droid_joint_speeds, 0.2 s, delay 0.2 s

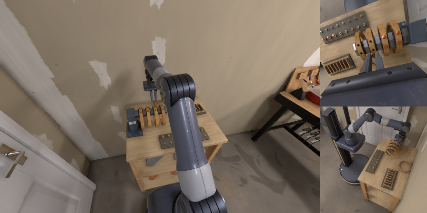R joints -8 50 42 1 100 6, 603 80 229, -21 -1 -98, -3 100 0, 12. Torso joints 539. Base. Head -10 43. Camera 24 140 711, 72 -12 -68, -17 -99 0

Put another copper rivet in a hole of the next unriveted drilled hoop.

[0.00, -0.01, 0.02, 0.00, -0.01, 0.00, 1.00, 0.000, 0.000, 0.000, 0.00, 0.00, 0.00]
